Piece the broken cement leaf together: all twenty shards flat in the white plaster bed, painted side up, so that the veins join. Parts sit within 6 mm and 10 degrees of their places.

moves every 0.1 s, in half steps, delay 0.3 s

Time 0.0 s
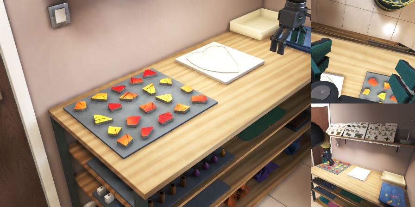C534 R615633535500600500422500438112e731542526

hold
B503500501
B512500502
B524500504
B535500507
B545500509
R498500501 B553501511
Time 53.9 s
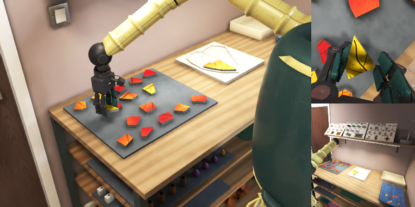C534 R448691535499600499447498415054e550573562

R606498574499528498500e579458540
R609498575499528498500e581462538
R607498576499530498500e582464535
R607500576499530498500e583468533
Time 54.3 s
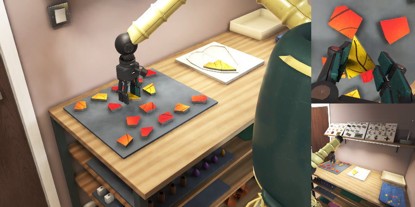C534 R468689549498600499433498425054e568562573

R607500576499528498500e585470530
R606498574501528497500e584474527
R607498576501528497500e585476524
R607500576499528498500e586480522
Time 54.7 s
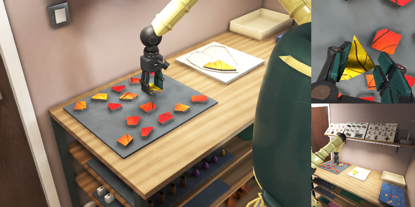C534 R491689565498600499419498442054e586554581

R605500575499530498500e586482522
R606498574501530497500e587484517
R605498575501528497500e588486515
R605498575499528498500e588490513
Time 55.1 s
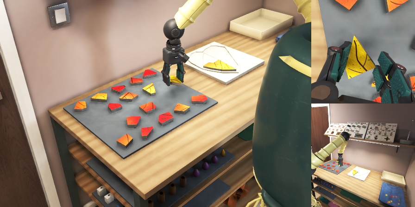C534 R514689582498600499408498460054e606549587

R605500575499528498500e587492511
R605500576501528497500e586496509
R605498576501528497500e585498505
R605498575501528497500e585500503
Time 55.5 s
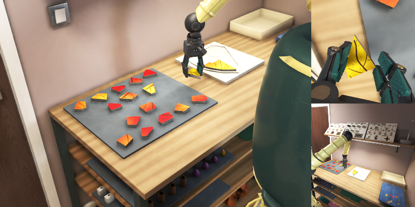C534 R537689598499600499402499481054e625546591

R605500575501528497500e582502502
R605502575502528499500e577504499
R600504574502528499500e573508499
R587506565501526497500e559510501
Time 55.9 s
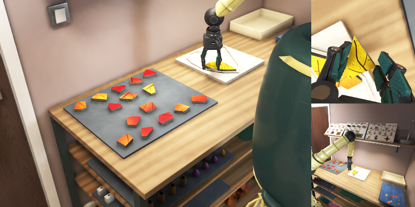C534 R563689616499600499400499504054e645547593

R570510552501522497500e540510502
R546518534501514497500e518510505
R525520520
R509512508
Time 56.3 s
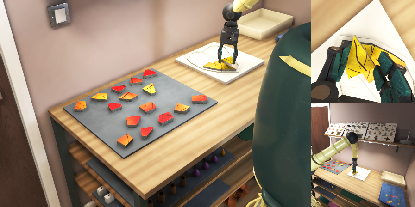C534 R584690632498600499403499525054e662549593

R501502502
hold
hold
R500500500500502500500
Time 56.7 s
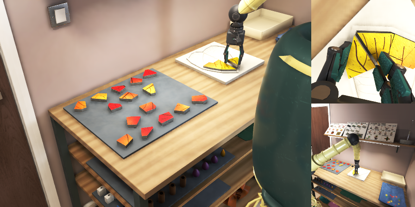C534 R591694637499600499405500531054e665551594

hold
R499500498
R497502499502500499500
R497504499
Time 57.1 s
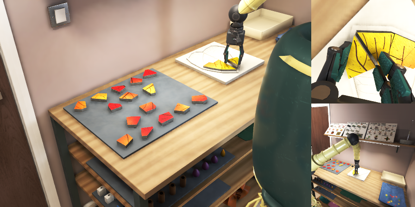C534 R591694637499600500405500531054e665551594

R499506498
R501508497
R499510498
R497508499501500504500
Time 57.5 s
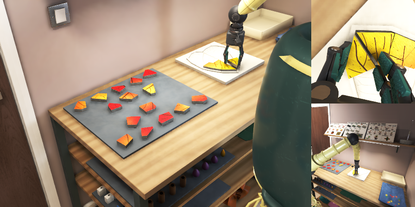C534 R591695637500600500405499532054e664551595

R497506497500500506500
R499508496501500510500
R501508497502500512500
R501506497500500508500
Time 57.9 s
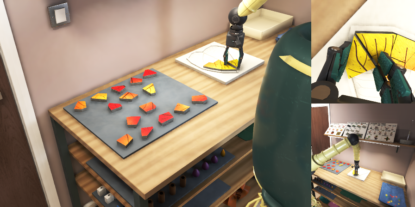C534 R591697637499600501405499532054e663552595

R501502497501500504510
R499502498501500502509
hold
R500500500
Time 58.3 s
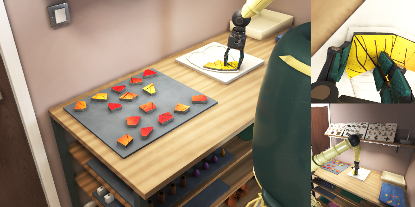C534 R591699636492600501405492532054e668554596

hold
hold
hold
hold
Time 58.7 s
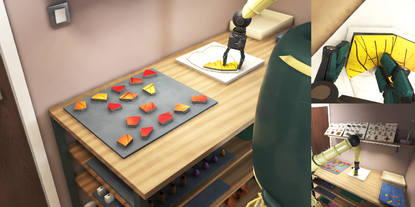C534 R591699636491600501406491532063e668554596

hold
R499498498
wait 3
R497482497e511496495
R493466492500498500500e515488487
R477458472500494500500e499476484
R455460449499488498503e476470482
R432470429501482497500e452468486
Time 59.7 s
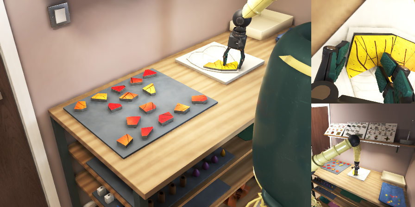C534 R591699636491600501406491532063e669554595

R419480414501478497500e436470488
R414490405499478498500e424474492
R414496403497478499500e418480492
R412500404497476499500e414484491
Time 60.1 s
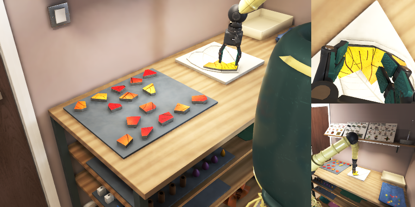C534 R584691629491600501404491525066e665547592

R412500404500476500500e411486490
R412498404500476500500e410488486
R412498404498476501500e409492484
R412500404498478501500e409496482
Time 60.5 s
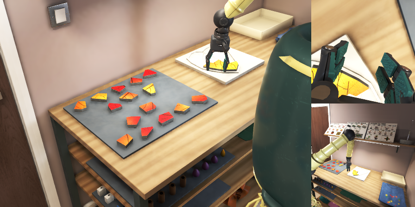C534 R563689606493600499400494506066e646542589

R412500404500478500500e408498478
R412500406500476500500e409500476
R412500406500476500500e410504473
R410498404500476500500e410508471
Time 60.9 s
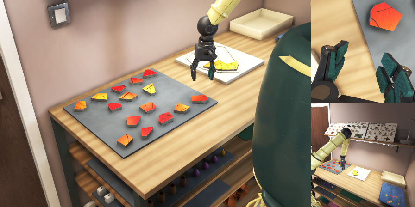C534 R545689585495600499401495489066e625539585

R410500404500476500500e411510469
R410500406498476501500e413514468
R412500404498478501500e416516465
R410500406500478500500e417520463
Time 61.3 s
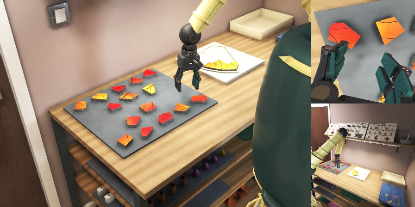C534 R526689564496600499404496471066e604539578

R412500406500476500500e417524461
R412500404500476500500e419524460
R410500404500476500500e420528458
R410500406500476500500e423532455
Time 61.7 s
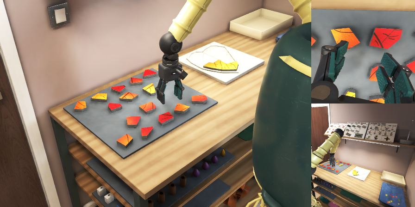C534 R507689543498600498411497455066e585542570

R412500406500478500500e425534452
R415504407501478502500e426538451
R416510411503478501500e428540451
R428518422502480499500
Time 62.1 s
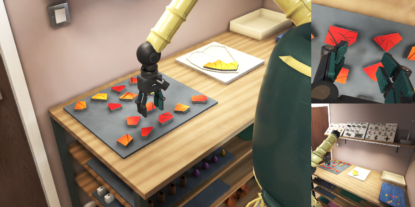C534 R487689523499600498420498440066e567548560

R443522438500482500500
R465528463499488503500
R485528484
R495518497501498502500
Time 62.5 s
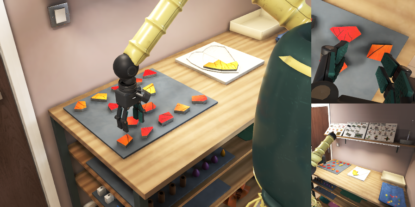C534 R472690505500600500430500429066e551557549

hold
R500500500
hold
hold
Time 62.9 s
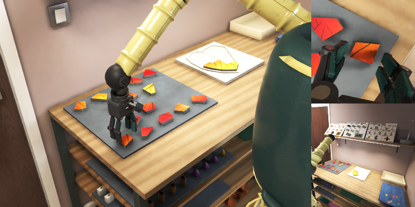C534 R465696498500600499435499424066e546562545

hold
hold
R501500502
hold
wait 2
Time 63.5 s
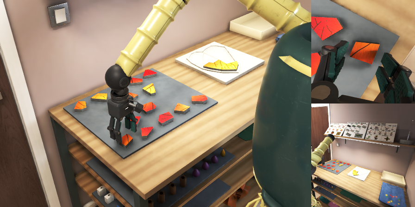C534 R465696498500600500435499424066e546562545

R501516497e495512504
R503530497500502500500
R502532499
R500524500
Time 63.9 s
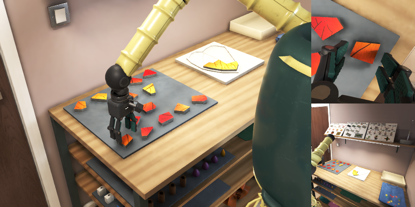C534 R465697498499600500435499424066e546562545

hold
R500502500
R500500500500500500478
hold
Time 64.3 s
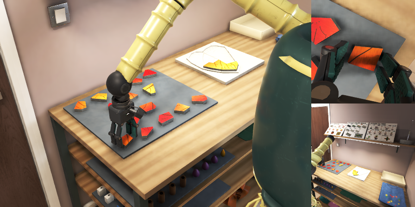C534 R465703498500600499435499424066e543566545

hold
hold
hold
hold
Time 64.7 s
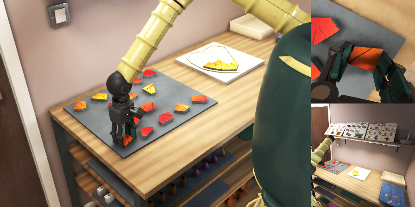C534 R465703498500600500435500424053e543566545

R500482500
R501462504
R513448521e532470524
R528446544e546466542
R546458576500502500500e561464556
R560474599500504500500e569470567
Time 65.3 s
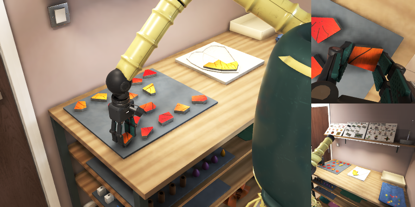C534 R465699498499600500435499424053e545563545

R567490609499506498500e572480572
R566494613499506498500e574484569
R568498613499506498500e575488567
R568500611e576492564
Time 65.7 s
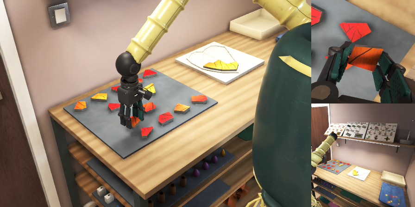C534 R474690513499600500434499425053e557556556

R568500611502504499500e578496562
R566498612502506499500e579496559
R566498612500506500500e582498556
R566500612499506498500e582504554
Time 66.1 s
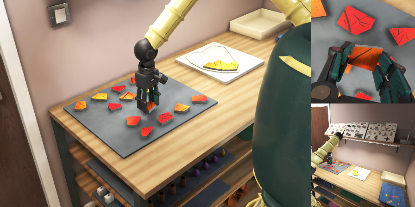C534 R487690535499600499431499428053e574553572

R568502611e582508550
R566500612502504499500e583508546
R568500611502506499500e584510543
R568498611502506499500e583512539
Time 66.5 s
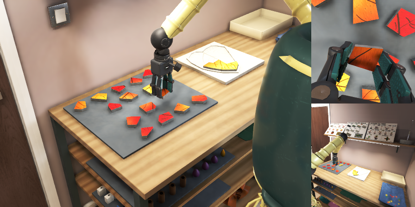C534 R504690562499600499428498431053e593553585

R565498610502506499500e585516537
R565498610e581520534
R566500612501504497500e578520528
R564500612500506500500e575522525
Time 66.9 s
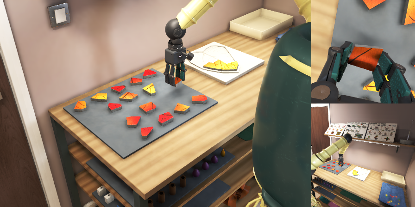C534 R518690587499600499425499433053e612556595

R566500612500506500500e572524524
R566500612502506499500e568526523
R565502610e560528519
R562504606502504499500e553530517
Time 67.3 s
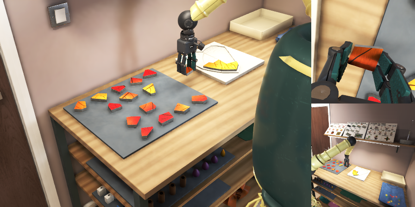C534 R533690611499600499423498436053e630561601

R554508594502506499500e542528514
R544512576e529526512
R527518548502502499500e511520509
R514520525e500516508
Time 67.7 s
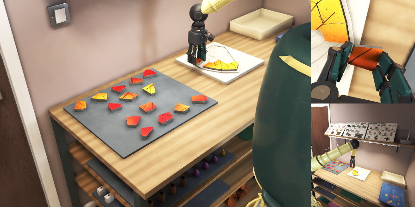C534 R547690635499600499421498439053e644567606

R503512510
hold
hold
hold
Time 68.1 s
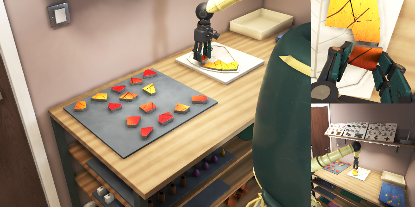C534 R554694648499600499420499441053e648572608

hold
R499498496
hold
hold
hold
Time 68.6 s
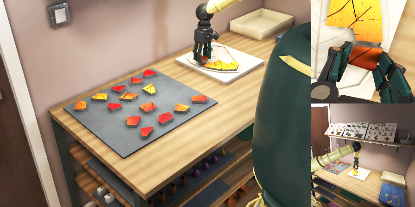C534 R554695648499600500420499441053e648572608

R499504498
R499508498
R499512498
R499512498
R501510497
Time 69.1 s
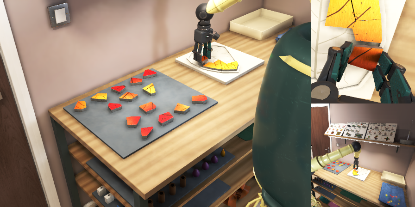C534 R554695647499600500420499441053e648572608

R503508497
R503508497
R501510497
R499508498
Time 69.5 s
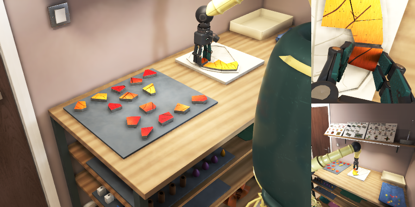C534 R554698647499600500420499441053e647573609

R499504498500500500510
R499500498500500500509
hold
hold
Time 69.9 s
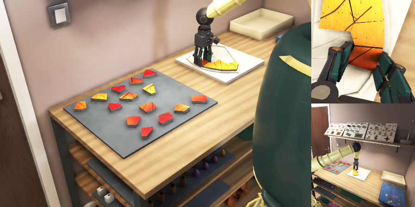C534 R555700647499600500420499441053e647574609

hold
hold
R497484499
R492466496500498500500e511490495
R473456481501488502500e500486494
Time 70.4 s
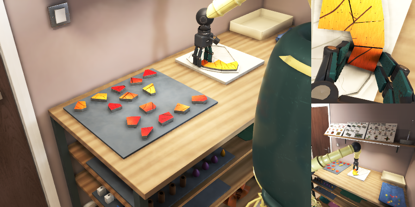C534 R555700647499600499420499441062e647574609

R450456467500476500500e479482492
R422466451502462499500e452488494
R404480440502454499500e434496495
R397490431500450500500e424502496
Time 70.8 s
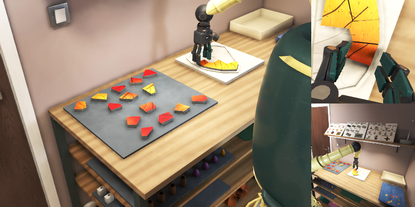C534 R553696646499600500421499439062e647572608

R395494430500448500500e419506496
R395498430500448500500e417512494
R395498430500448500500e416514492
R395500430500448500500e415516489
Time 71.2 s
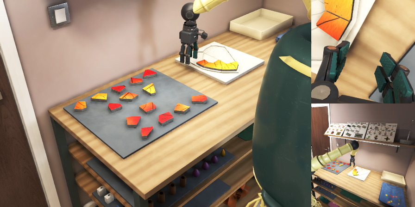C534 R533690633499600500446499416062e634570607

R395500432501450502500e412518485
R395500432499450503500e413522483
R393498432498450501500e414524480
R395500430500448500500e411528477
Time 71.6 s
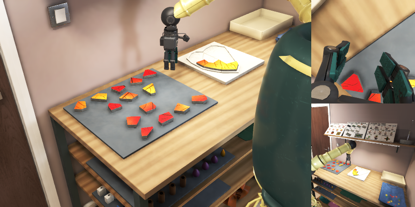C534 R513689620500600500478500403062e615573605

R393500430501448502500e412528473
R395500432501450502500e413530468
R395500432501450502500e414534466
R395500432501448502500e412534460
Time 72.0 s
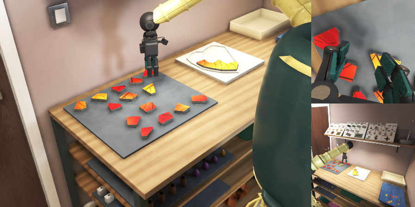C534 R487689603500600499521499402062e595578601

R393500432501448502500e413538456
R393500430501450502500e411542450
R395500430501450502500e411544444
R395500432501450502500e414544437
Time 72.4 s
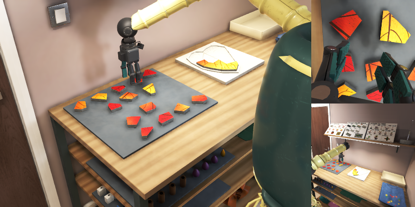C534 R464689588500600498557499418062e576586593

R395500432503450501500e413546428
R396504434503448501500e413554422
R400510434501450502500e418560418
R414518445501456502500
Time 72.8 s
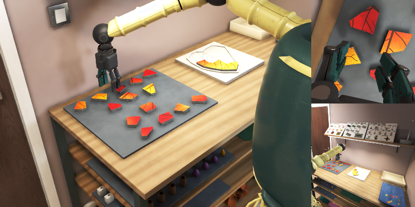C534 R441689573500600498583499445062e556596581

R433522458501464502500
R458526473503476501500
R480528489503488503500
R494518500
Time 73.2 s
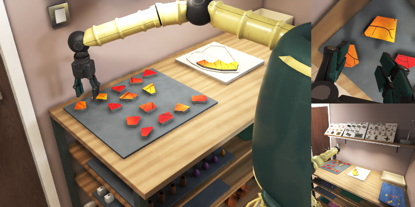C534 R421692559501600498598499479062e538608563

hold
hold
R500498500500500500500
R500500500
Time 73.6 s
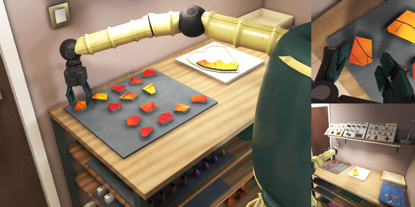C534 R415697555500600499600500491062e533614556

hold
hold
hold
R503500501
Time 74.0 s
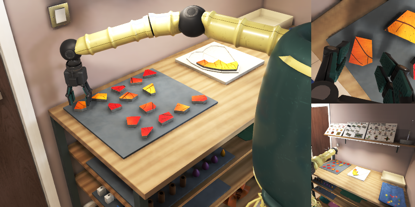C534 R415697555500600499600500491062e533614556

hold
hold
hold
R498512501
R498522501
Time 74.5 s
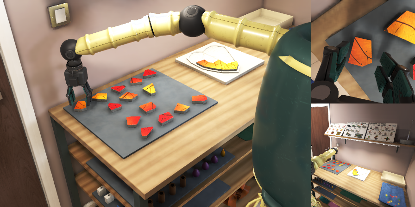C534 R415697555500600499600500491062e533614556

R497526499
R498518501
R500510500
hold
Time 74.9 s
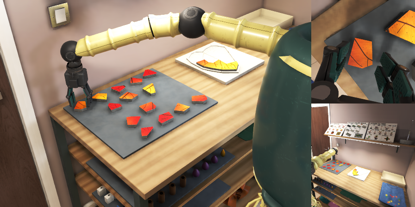C534 R415700555500600498600500491062e532616555

hold
R500498500500500500479
hold
hold
